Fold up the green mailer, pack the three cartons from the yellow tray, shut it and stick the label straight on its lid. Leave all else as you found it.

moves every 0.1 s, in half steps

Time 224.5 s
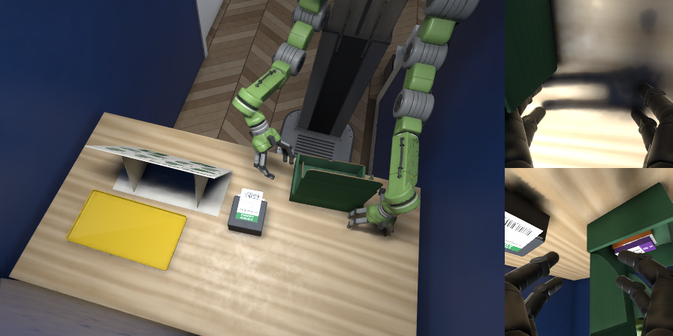C564 R527736367543574449576500565070t518457645i518543645m482543646r482457645e538708464 L610769327495600494598503479115t519566647i518435647m482435647r482565647e632696405

L501496505
L501494505
L501496503
hold
hold
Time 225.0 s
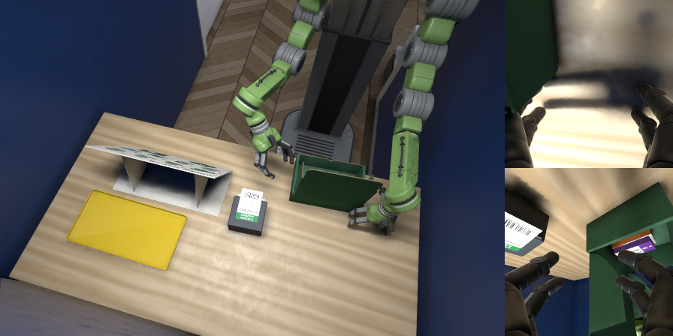C564 R528736367543574449576500565070t518457645i518543645m482543646r482457645e538708464 L610769327495600494598503479115t519566647i518435647m482435647r482565647e632696405

hold
R538482531518512513500t500505494i500494493m500495493r500506493
R574464556538526527500t500509489i500489485m500489485r500511485
R591448562542532531500t500512487i500489487m500489487r500511487
R594442550534528529500t500510495i500498501m500498501r500502501
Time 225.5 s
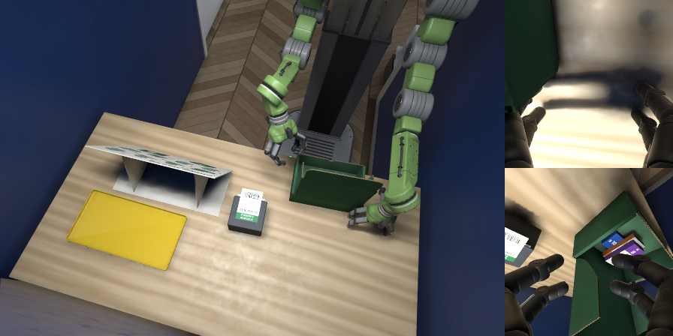C564 R538730376525588460585500553049t518467635i518532633m482532633r482468632e545705469 L610769327495600494598503479115t519566647i518435647m482435647r482565647e632696405

R592436528521522528500t500508500i500488500m500488500r500512500
R591430511508516526500t500494503i500497497m500498497r500502497
R591424502503514523500t500495498i500501495m500501495r500499495
R589424498501508522500t500499496i500502498m500502497r500498498
R571428486499488525500t500504496i500498499m500497499r500503499
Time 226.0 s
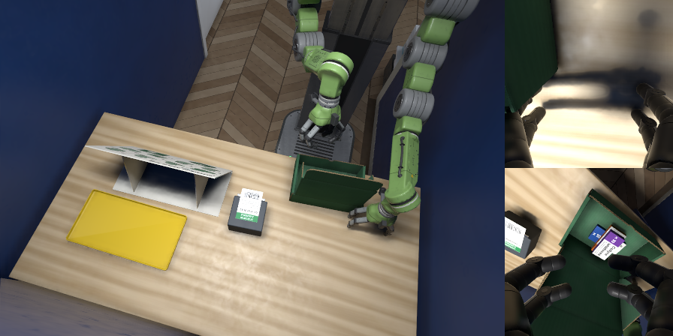C564 R559714380500594466591514540045t518467634i518529631m482529632r482471631e554694466 L610769327495600494598503479115t519566647i518435647m482435647r482565647e632696405

R549434468496462528500t500504498
R531438455496444528500
R521440448497434529500t500503499i500496499m500496498r500504499
R518442446496432530500t500506498i500491497m500491496r500508497
R517446443495434529500t500501500i500500501m500501500r500499500
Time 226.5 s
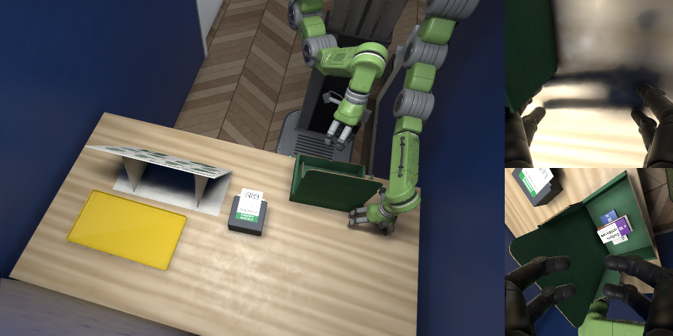C564 R570697368491591460555538574032t518475630i518522629m482522629r482478629e560687451 L610769327495600494598503479115t519566647i518435647m482435647r482565647e632696405

R510464427494448522500t500500501i500503501m500503502
R500484408494464518500t500499501
R496498396496472514500
R495504400496476511500t500504500i500497500m500497500r500502501
R495524437496484507500t500507500i500495500m500495500r500504501
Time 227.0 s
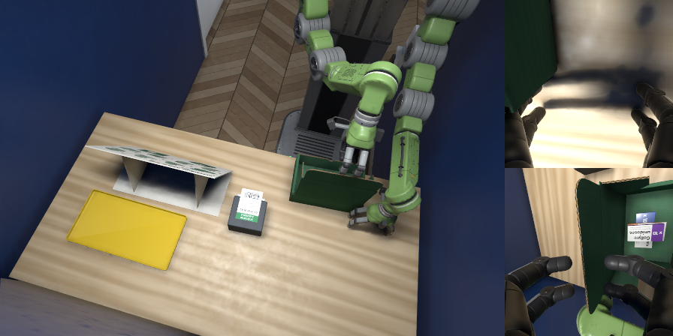C564 R571692344491589456520545587033t518476631i518524630m482524631r482475630e563682432 L610769327495600494598503479115t519566647i518435647m482435647r482565647e632696405

R496546479m500495500r500505500
R498560503496500500500i500496500m500496500r500505500
R498556508i500495500m500495500r500505500
R499538506t500501500i500495500m500495500r500505500
Rt500502500i500495500m500495500r500505500
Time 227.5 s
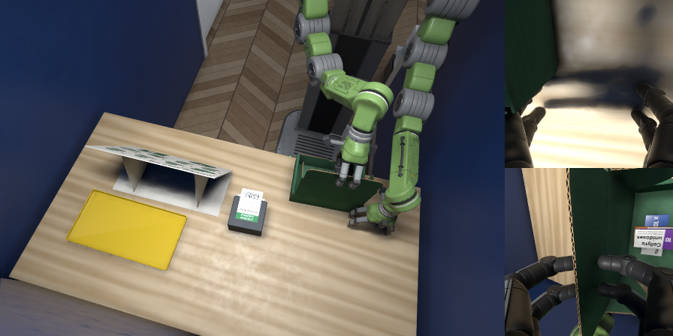C564 R571705341491588454517547587019t518482631i518517630m482517631r482483631e563690434 L610769327495600494598503479115t519566647i518435647m482435647r482565647e632696405

Rt500503500i500495500m500495500r500505500
Rt500504500i500495500m500495500r500505500
Rt500504500i500495500m500495500r500505500
Rt500504500i500495500m500495500r500505500
R498498503t500504500i500495500m500497500r500505500
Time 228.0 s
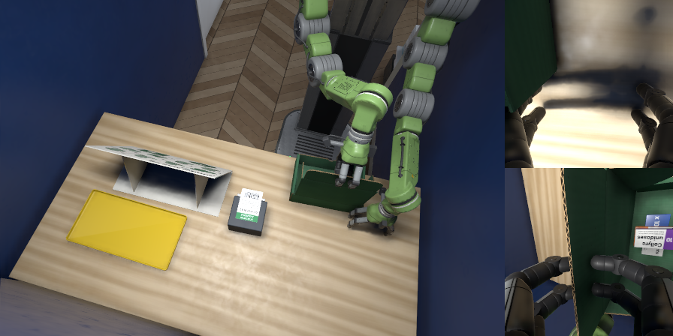C564 R571705341491588454517547587008t518487631i518510630m482511631r482489631e563690434 L610769327495600494598504479115t519566647i518435647m482435647r482565647e632696405

Rt500504500i500499500m500500499r500500499
Rt500503498i500494497m500493496r500507496
Rt500510492i500483488m500482488r500518487
Rt500516487i500474479m500474479r500527478
Rt500517486i500472476m500472477r500528476
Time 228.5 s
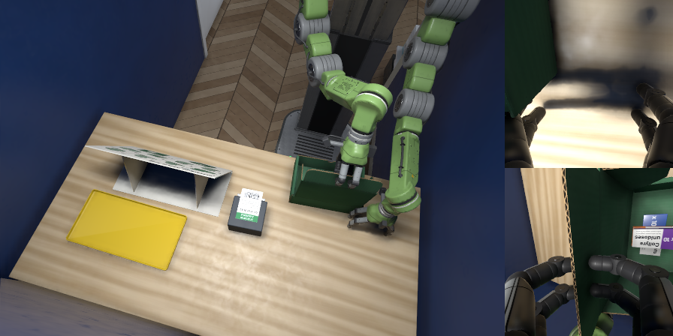C564 R571705341491589455517546587001t518491629i518508630m482508630r482492630e563690434 L610769327495600494598504480115t519566647i518435647m482435647r482565647e632696405

Rt500516488i500474478r500527479
Ri500474478r500526480
hold
hold
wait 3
R500496504493502500500
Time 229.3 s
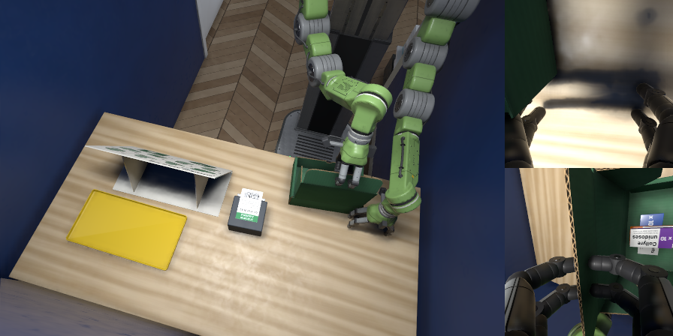C564 R571705341492589455517545587000t518491629i518507630m482508630r482493629e562690434 L610769327495600495598504480115t519566647i518435647m482435647r482565647e632696405

R503498515475502504500
R506504529456502509500
R507510539445502512500
R506514538440502512500i500474477r500525481 Li500499499
R504522533440502512500
